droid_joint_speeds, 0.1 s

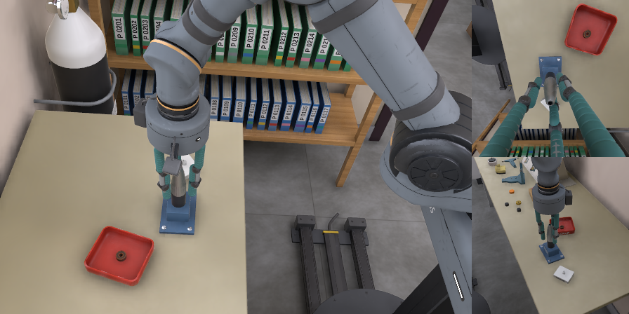R joints 7 14 41 110 -9 35 19, 552 -141 95, 0 1 -100, 75 66 0, 38. Torso joints 722. Camera 511 371 781, -7 -65 -76, -100 0 10

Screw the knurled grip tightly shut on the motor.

[0.01, -0.01, -0.12, 0.01, -0.03, 0.12, -0.03, 0.58, 0.000]
